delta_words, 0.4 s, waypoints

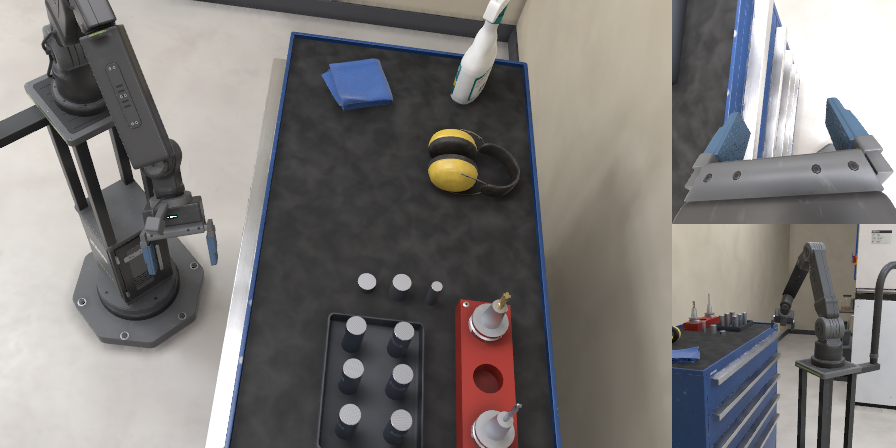R -152 1111 615, 20 73 -65, -98 12 -17, 94. Camera 2084, 9 84 53, 99 -10 0

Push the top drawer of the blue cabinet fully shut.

done
